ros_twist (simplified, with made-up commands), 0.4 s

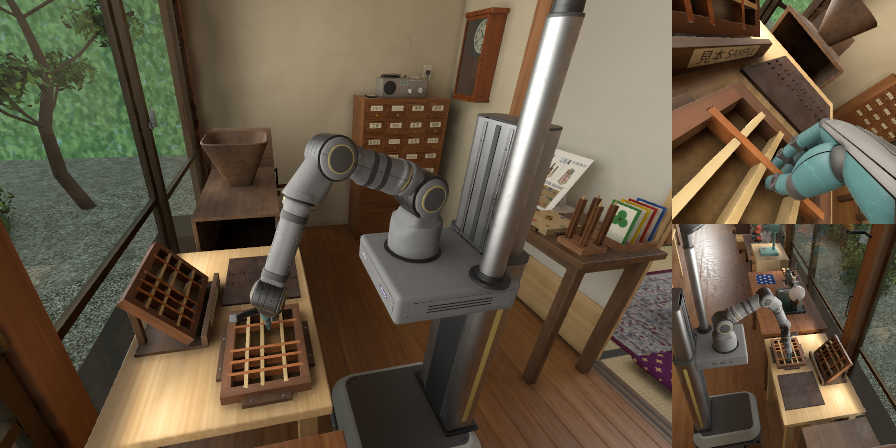R 447 11 26, 0 -4 -100, -3 -100 4, 6, tips 12 30 105, 18 48 105, 4 49 105. Base. Camera 424 675 649, -20 -87 -45, -98 21 2

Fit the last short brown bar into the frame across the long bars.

twist: {linear: {x: -0.001, y: -0.001, z: 0.001}, angular: {x: 0.00, y: 0.00, z: 0.00}}
gripper: {position: 0.010}
thumb: {thumb_x: -0.001, thumb_y: -0.011, thumb_z: 0.002}
index: {index_x: 0.000, index_y: 0.011, index_z: 0.002}
middle: {middle_x: 0.000, middle_y: 0.009, middle_z: 0.001}
cmd_vel: {linear: {x: 0.000, y: 0.000}, angular: {z: 0.000}}
